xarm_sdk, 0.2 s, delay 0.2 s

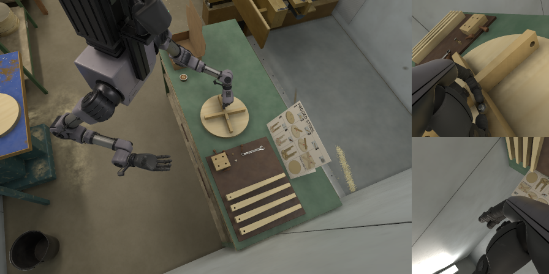R 310 -284 1374, 53 17 83, 81 18 -56, 96, tips 15 -12 123, 26 105 124, 5 106 125, -16 106 122, -40 102 103. L 401 392 927, -1 0 -100, -53 85 0, 9, tips 15 -30 108, 22 -63 109, 5 -45 63, -12 -43 56, -28 -40 50. Base. Camera 591 -510 2409, -12 38 -92, 91 42 5
right.set_servo_cartesian([310.0, -284.4, 1374.4, -34.1, -2.4, -75.7])
right.set_gripper_position(850)
right.move_thumb(15.1, -12.1, 123.1)
right.move_index(25.9, 105.4, 124.4)
right.move_middle(5.0, 106.3, 125.3)
right.move_ring(-16.1, 106.2, 121.7)
right.move_little(-39.7, 102.0, 103.2)
left.set_servo_cartesian([401.0, 392.0, 926.8, 179.8, -0.3, -148.2])
left.set_gripper_position(80)
left.move_thumb(15.3, -29.7, 107.5)
left.move_index(22.3, -62.9, 109.0)
left.move_middle(5.0, -44.5, 62.9)
left.move_ring(-11.8, -43.1, 55.9)
left.move_little(-27.8, -40.3, 50.4)
base.move(0.0, 0.0, 0.0)

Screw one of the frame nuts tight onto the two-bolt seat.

right.set_servo_cartesian([309.9, -284.5, 1374.3, -34.1, -2.4, -75.7])
right.move_thumb(15.0, -12.0, 123.1)
right.move_ring(-16.1, 106.2, 121.8)
left.set_servo_cartesian([398.9, 393.3, 927.0, 179.8, 0.2, -103.6])
left.set_gripper_position(71)
left.move_thumb(15.3, -30.6, 108.5)
left.move_index(22.3, -62.9, 110.0)
left.move_middle(5.0, -43.5, 72.8)
left.move_ring(-11.6, -41.1, 64.4)
left.move_little(-27.5, -38.4, 58.0)
